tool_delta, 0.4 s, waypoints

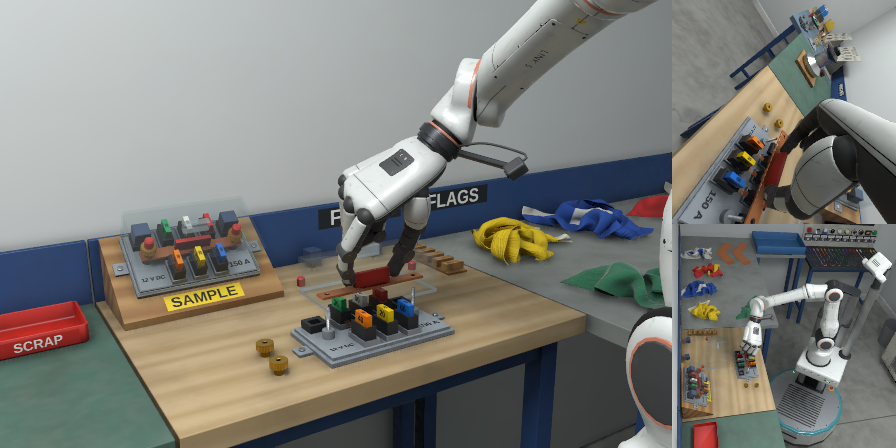R 46 312 910, -17 94 30, -87 0 -49, 35, tips 21 28 177, 22 103 178, 9 64 89, -14 60 79, -31 60 72. Base. Camera 415, 0 26 97, 100 2 0

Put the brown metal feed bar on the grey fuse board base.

R504500508500501500485t501520497i502481497m500499500r500499501l501500500 B500500500
